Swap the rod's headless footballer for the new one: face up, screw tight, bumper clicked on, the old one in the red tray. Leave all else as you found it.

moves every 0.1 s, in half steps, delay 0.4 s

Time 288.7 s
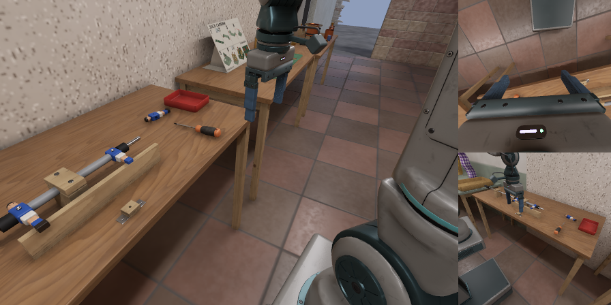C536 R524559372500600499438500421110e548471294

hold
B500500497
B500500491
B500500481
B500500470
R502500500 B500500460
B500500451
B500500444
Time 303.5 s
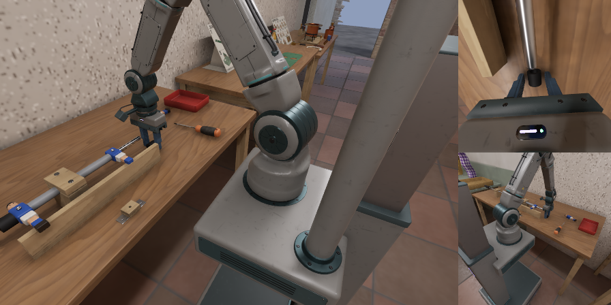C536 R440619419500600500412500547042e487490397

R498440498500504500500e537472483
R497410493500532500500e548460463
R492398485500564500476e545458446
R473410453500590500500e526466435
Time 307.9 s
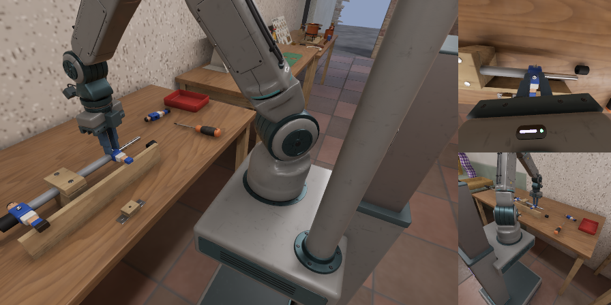C536 R423600387500600500529500596018e483486357

R502498500500500500497
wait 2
R500498500500452500500
R500498500500404500500
R500498500500382500500
R500498500502380500500
R500498500500380500500
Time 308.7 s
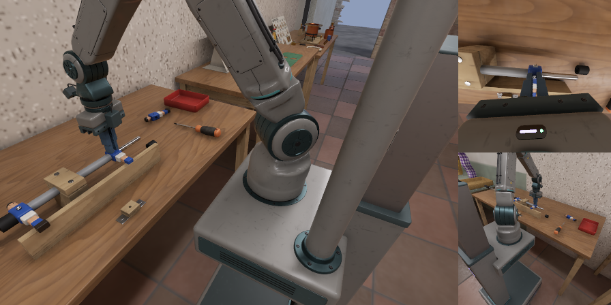C536 R423600387500600500527500596008e484485358

R500498500500380500500
R500498500500380500500
R500498500500380500500
R500498498500380500500
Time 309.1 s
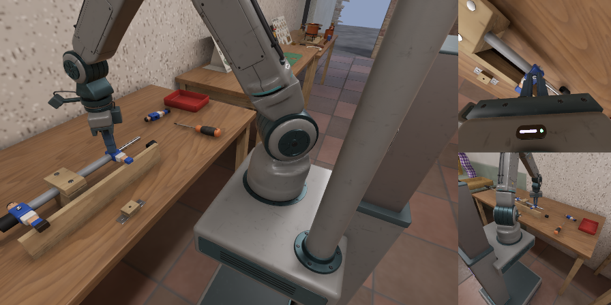C536 R423600387500600500446500584008e485484364

R500498498500380500500
R500498498500380500500
R500498498500380500500
R498498498500378500500
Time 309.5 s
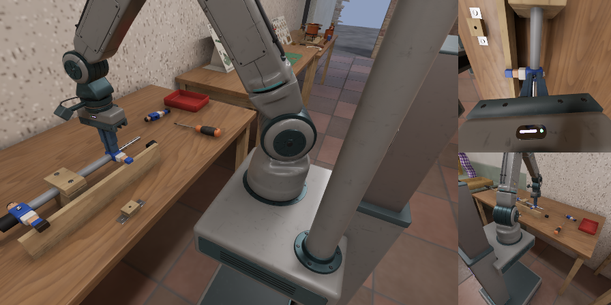C536 R423600387500600500403500525008e486484369

R498498498500378500500
R498498498500380500500
R498498498500380502500
R499498496500380502500
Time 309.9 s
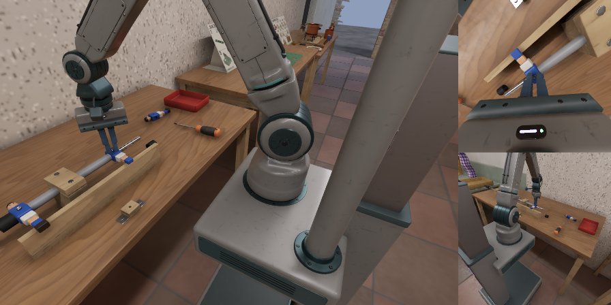C536 R423600387500600500418500443008e488483374

R499498496500380502500
R499498496500380500500
R499498496500380500500
R499498496500380500500
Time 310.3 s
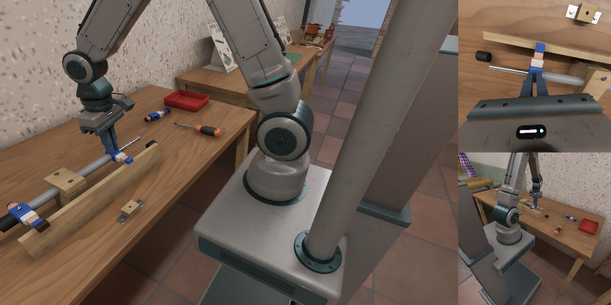C536 R423600388500600500490500401008e489484380

R499498494500380502500
R499498494500380502500
R499498494500378502500
R499498494498378500500
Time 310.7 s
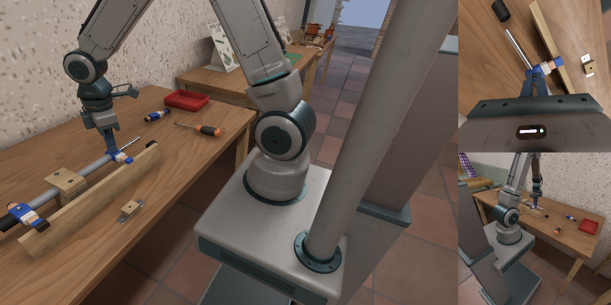C536 R423600388500600501569500427008e490485386

R499498494498380500500
R499498492500380502500
R499498492500380502500
R499496492498378502500
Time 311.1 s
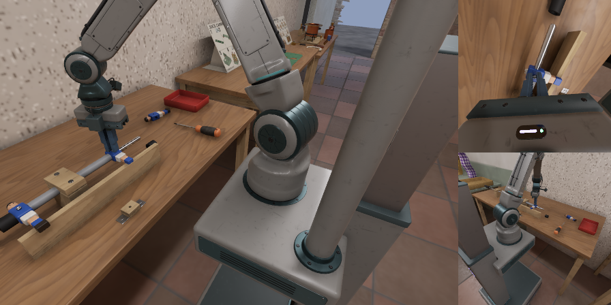C536 R423600388500600501600500505008e491486393

R499496492498386502500
R499496492498428502500
R499496492498472500500
hold
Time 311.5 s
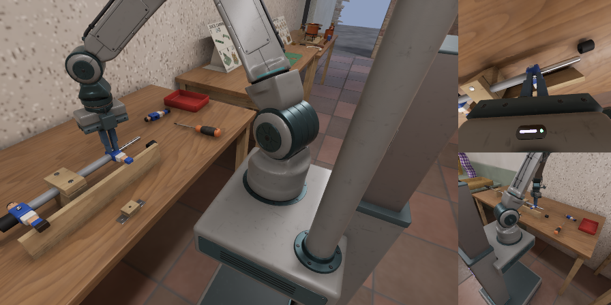C536 R423600388500600501561499579008e492489401

hold
R500500498500500500500
hold
hold
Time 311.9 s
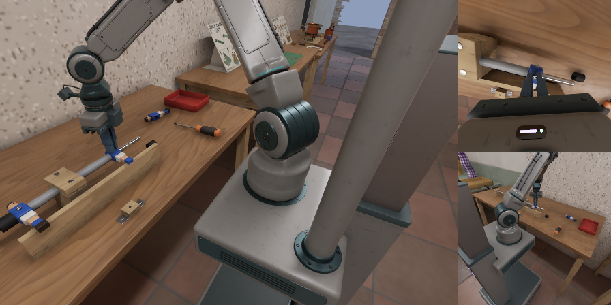C536 R423600388500600501511499599008e493492408

R500500498
R500500500500500500500
hold
hold
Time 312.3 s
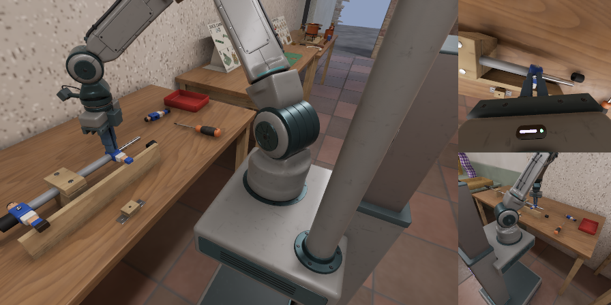C536 R423600388500600501511498599008e493492408

hold
R500500500500500500510
hold
R500500500500502500500
R501500496496534501500
R499498494496578501500
R501498494498610500500
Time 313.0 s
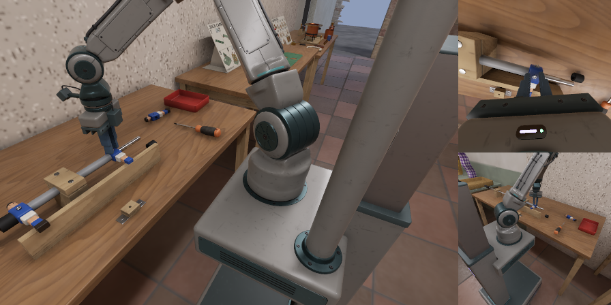C536 R423600388500600502510498599018e493492407

R499498496500620498500
R500500500498620498500
R500500502498620498500
R502500502500620498500
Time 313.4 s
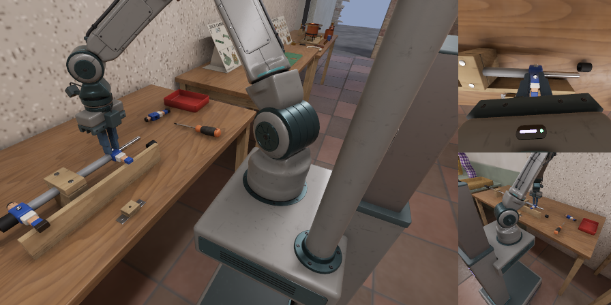C536 R423600388500600500544500590018e493491405

R500500500500620498500
R500500500500620500500
R500500502500620500500
R500500500500620498500
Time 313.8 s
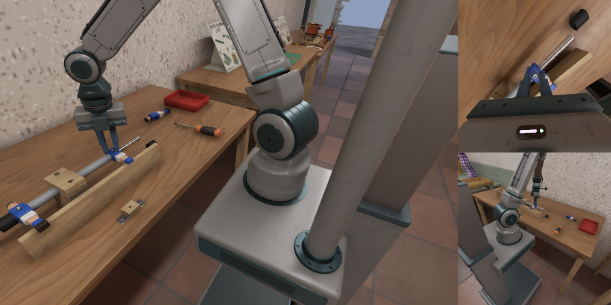C536 R423600387500600500597500524018e491487396

R500500500498620498500
R502500502500620500500
R502500502500620500500
R500500500500620500500
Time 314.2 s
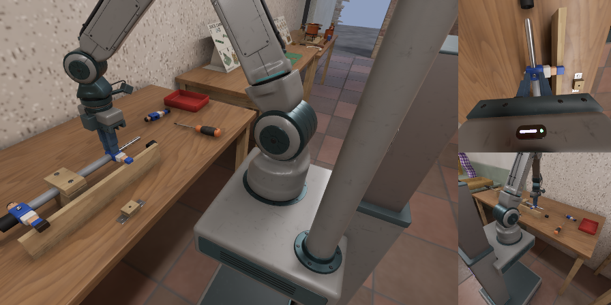C536 R423600387500600500582500442018e490485388

R500500500498620500500
R500500500498620500500
R502500502500620500500
R500500502500620498500
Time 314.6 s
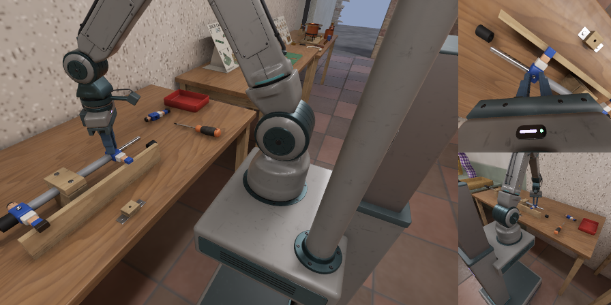C536 R423600387500600500509500400018e489484381

R500500500500620500500
R500500500500620500500e495500481
R502500500500620500500
R502500502498620500500
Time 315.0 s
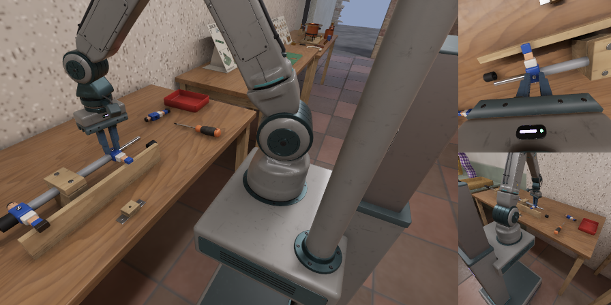C536 R423600387500600500431500428018e488483375

R500500500500620500500
R500500502500620500500
R500500502500620500500
R500500502500620502500
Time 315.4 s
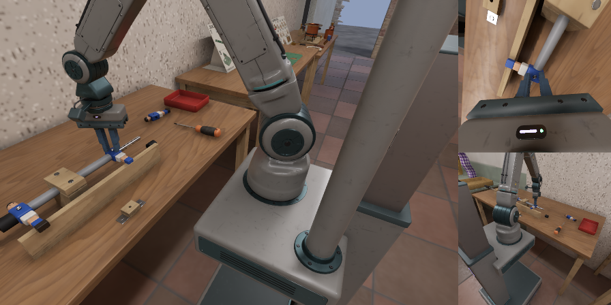C536 R423600387500600500401500516018e486483369

R500500500500620502500
R502500500500620500500
R502500500500620500500
R500500500500590500500
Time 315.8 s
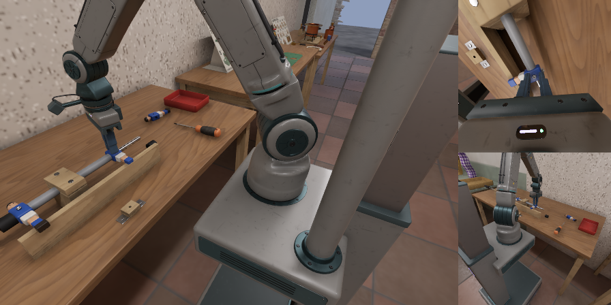C536 R423600387500600500439500579018e485484365

R500500500500544500489
hold
hold
hold
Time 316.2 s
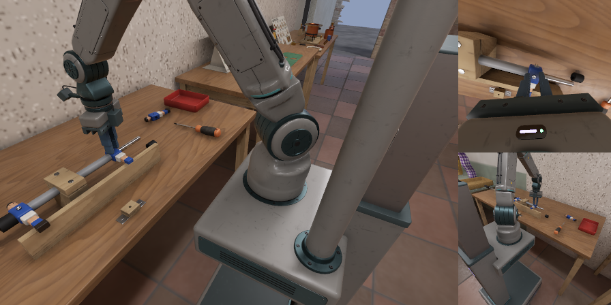C536 R423600387500600500519500598018e484485358

R500500502500498500497
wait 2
R500500502502452500500
R500500502502404500500
R500500500500382500500
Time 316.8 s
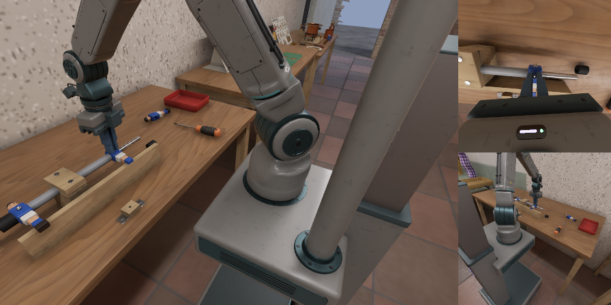C536 R423600387500600500529500596008e483486356

R500500500500380500500
R500500500500380500500
R500500500500380500500
R500500500500380500500
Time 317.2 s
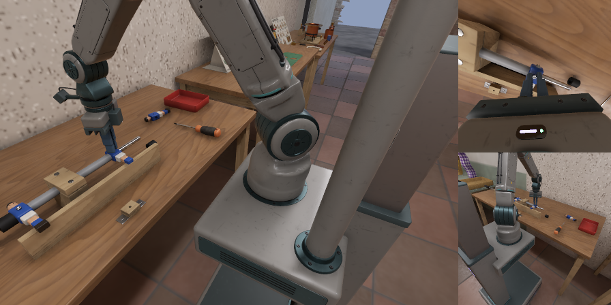C536 R423600387500600500486500599008e484485359

R500500500500380500500
R500500500500380500500
R500500498500380500500
R500500498502380500500
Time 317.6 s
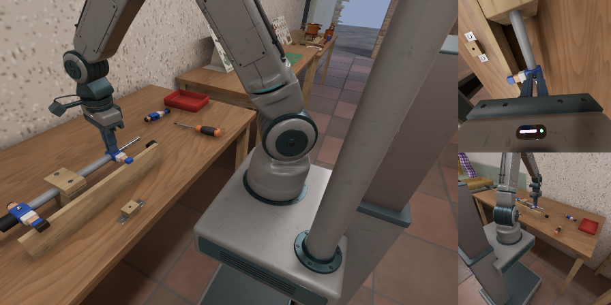C536 R423600387500600500411500545008e486484367

R500500498502380500500
R498500498500380500500
R499500496500380498500
R499500496500380500500
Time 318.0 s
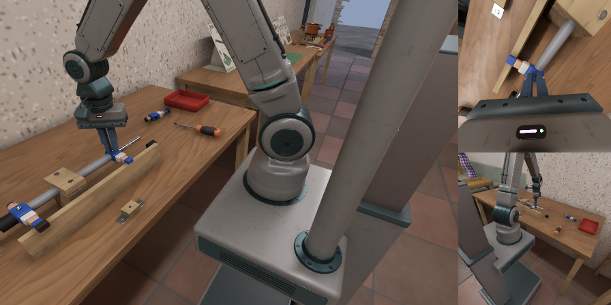C536 R423600387500600500404500472008e487483371

R499500496500378500500
R499500496500378500500
R499500496500380500500
R499500496500380500500
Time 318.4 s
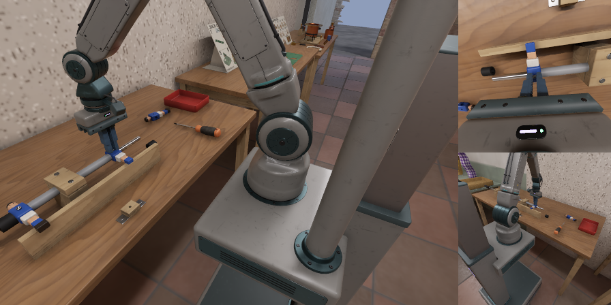C536 R423600388500600501459501409008e488483377

R499500496498380500500
R499500494498380502500
R499500494500380502500
R499500494500380502500
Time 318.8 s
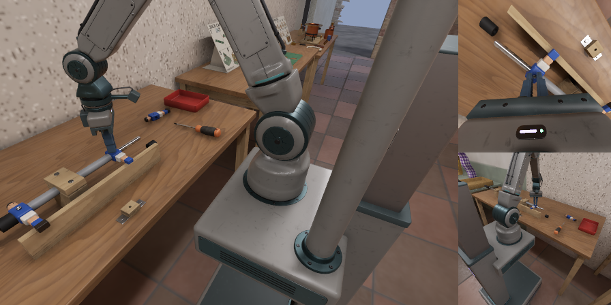C536 R423600388500600501543501410008e489484383

R499500494500380500500
R499500494498380500500
R499498494498380502500e505510533
R499498494498380502500
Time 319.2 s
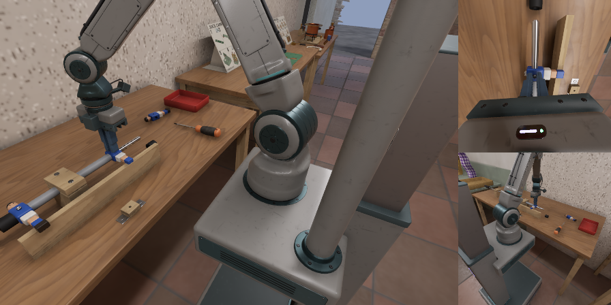C536 R423600388500600501596500473008e490485389

R499498494500380502500
R499498494500380502500
R499498494500386502500
R497498493498426502500
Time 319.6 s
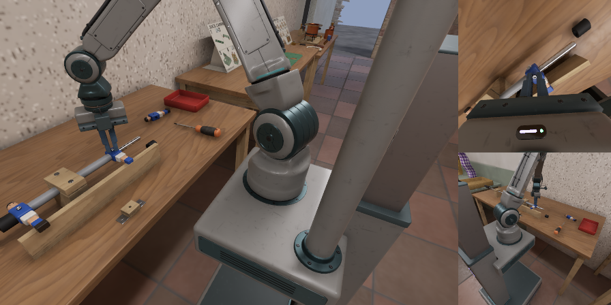C536 R423600388500600500583499555008e491487397

hold
hold
hold
R500500500500500500500
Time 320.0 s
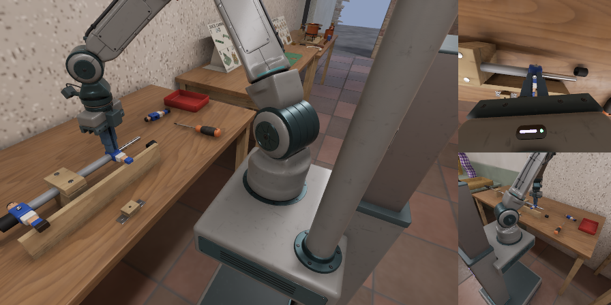C536 R423600388500600501517499599008e492490404

hold
hold
R500500498
R500500498500500500509
hold
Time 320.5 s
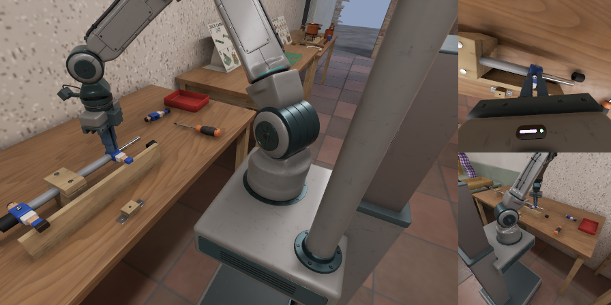C536 R423600388500600501511499599008e493491406

hold
hold
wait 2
R500500500498518500500
R499500496498562500500
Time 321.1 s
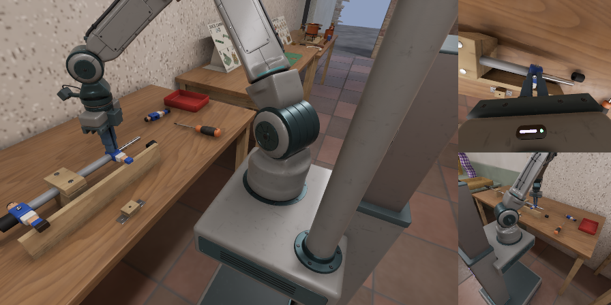C536 R423600388500600501511499599016e493491406

R499498494498602500500
R499498496500618500500
R500500500500620500500
R500500502500620498500
